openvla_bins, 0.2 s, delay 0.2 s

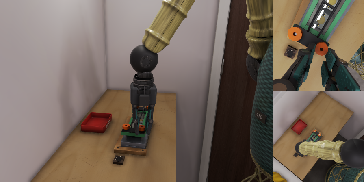R 20 120 802, -1 94 34, 100 -1 6, 24. Camera 1364, 1 -94 -34

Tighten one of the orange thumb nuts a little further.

125 127 130 127 174 146 32
